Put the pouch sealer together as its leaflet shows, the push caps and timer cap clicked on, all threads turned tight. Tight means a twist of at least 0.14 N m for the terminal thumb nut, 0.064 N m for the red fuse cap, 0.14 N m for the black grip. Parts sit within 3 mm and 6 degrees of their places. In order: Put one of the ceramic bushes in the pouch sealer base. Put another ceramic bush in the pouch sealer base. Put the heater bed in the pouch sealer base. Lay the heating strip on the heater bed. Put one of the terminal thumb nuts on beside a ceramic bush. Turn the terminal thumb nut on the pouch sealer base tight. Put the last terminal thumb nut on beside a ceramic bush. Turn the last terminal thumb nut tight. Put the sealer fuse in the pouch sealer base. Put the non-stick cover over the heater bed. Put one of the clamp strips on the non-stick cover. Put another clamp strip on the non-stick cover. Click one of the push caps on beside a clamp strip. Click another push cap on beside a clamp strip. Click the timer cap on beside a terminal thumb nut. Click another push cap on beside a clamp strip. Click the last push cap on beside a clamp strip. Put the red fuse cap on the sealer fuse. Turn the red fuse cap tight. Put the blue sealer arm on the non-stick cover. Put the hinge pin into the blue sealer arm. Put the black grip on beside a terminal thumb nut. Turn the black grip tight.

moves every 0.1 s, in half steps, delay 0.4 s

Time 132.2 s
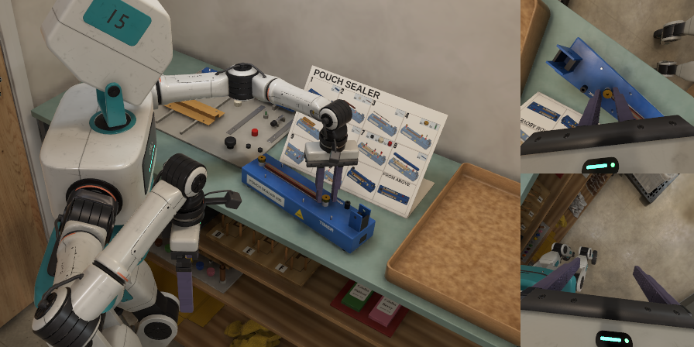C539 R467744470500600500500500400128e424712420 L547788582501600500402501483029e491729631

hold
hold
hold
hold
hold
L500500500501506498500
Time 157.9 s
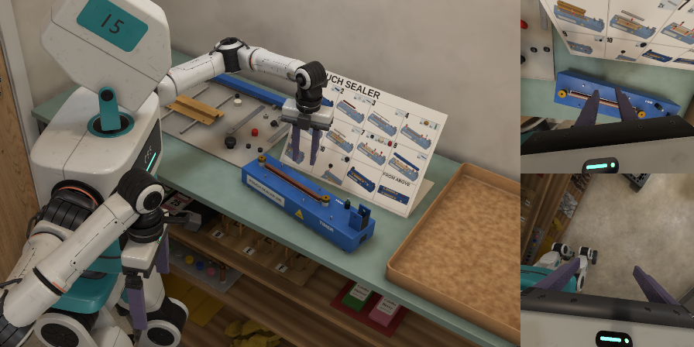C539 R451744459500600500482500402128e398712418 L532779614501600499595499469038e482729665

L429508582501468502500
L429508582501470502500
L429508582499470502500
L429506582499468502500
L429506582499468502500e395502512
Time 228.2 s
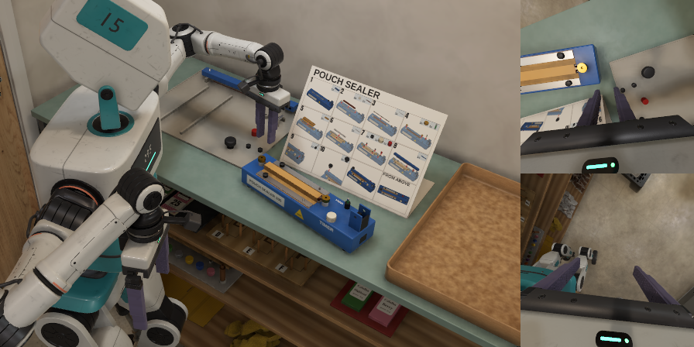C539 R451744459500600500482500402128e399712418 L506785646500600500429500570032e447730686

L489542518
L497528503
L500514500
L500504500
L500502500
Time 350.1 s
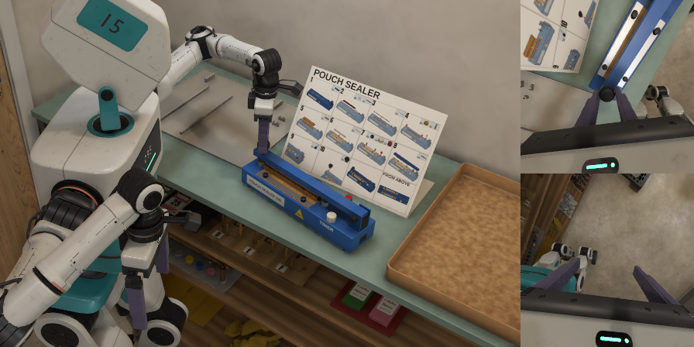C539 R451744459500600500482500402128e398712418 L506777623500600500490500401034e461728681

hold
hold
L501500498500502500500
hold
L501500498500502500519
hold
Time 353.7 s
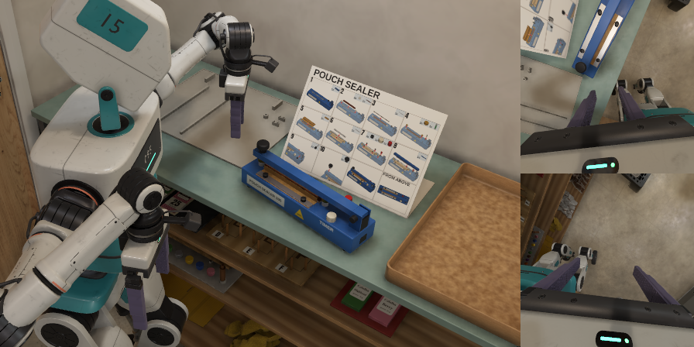C539 R451744459500600500482500402128e398712418 L488749605500600500489500401053e472713671

done
